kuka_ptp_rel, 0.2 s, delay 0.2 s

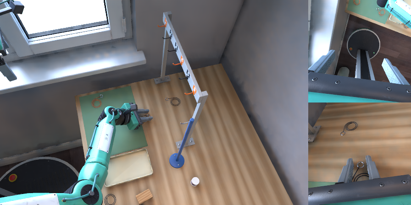R joints 47 5 -89 61 -10 -55 -85, 709 25 815, 83 0 -56, 0 -100 0, 29. L joints 164 25 -135 138 144 -54 66, 322 126 1291, 0 0 -100, 0 -100 0, 110. Torso joints 793. Camera 486 -447 1881, 23 43 -88, 91 -42 3

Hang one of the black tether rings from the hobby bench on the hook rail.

R: PTP_REL {A1 -0.03, A2 0.30, A3 0.08, A4 0.73, A5 0.04, A6 -0.37, A7 0.00}
R: GRIP(25.2)
